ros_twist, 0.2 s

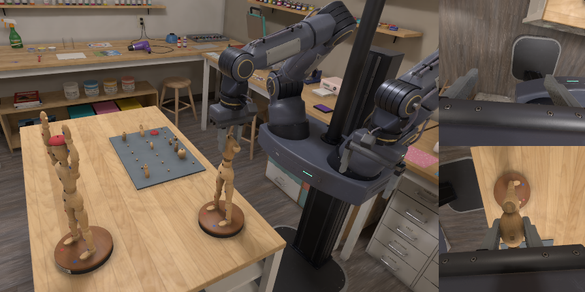R 460 -27 286, 0 1 -100, 99 -11 0, 34. L 240 256 265, 0 0 -100, 0 -100 0, 110. Base. Camera 923 499 707, -54 -66 -52, -80 60 7

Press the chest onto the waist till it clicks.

right_twist: {linear: {x: -0.001, y: 0.003, z: -0.021}, angular: {x: 0.00, y: 0.00, z: 0.00}}
right_gripper: {position: 0.002}
left_twist: {linear: {x: 0.000, y: 0.000, z: 0.000}, angular: {x: 0.00, y: 0.00, z: 0.00}}
left_gripper: {position: 0.110}
cmd_vel: {linear: {x: 0.000, y: 0.000}, angular: {z: 0.00}}
